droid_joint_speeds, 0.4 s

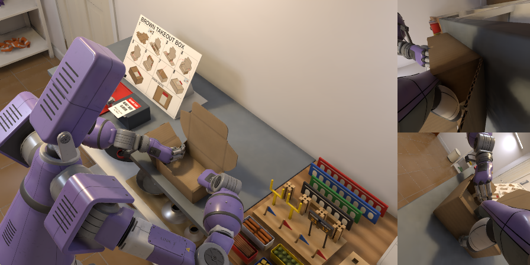R joints 70 50 -62 98 91 -50 -69, 505 -119 23, 35 10 -93, -7 99 8, 4, tips 16 50 122, 21 68 124, 4 69 124, -13 69 121. L joints 49 49 -57 115 7 -26 -36, 526 95 42, 93 4 -37, -1 100 10, 0, tips 15 -42 124, 23 -54 125, 4 -52 124, -13 -50 122. Torso joints 469. Base. Camera -172 -847 1272, 46 55 -69, 77 -63 1

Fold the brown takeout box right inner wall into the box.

[0.00, -0.01, 0.01, -0.03, 0.05, -0.01, -0.04, 1.00, -0.001, -0.002, 0.003, 0.000, -0.006, -0.001, 0.000, -0.003, -0.001, 0.000, 0.000, 0.000, 0.00, 0.00, 0.00, 0.00, 0.00, 0.00, 0.00, 0.99, 0.000, 0.000, 0.000, 0.000, 0.000, 0.000, 0.000, 0.000, 0.000, 0.000, 0.000, 0.000, 0.000, 0.000, 0.000, 0.000]
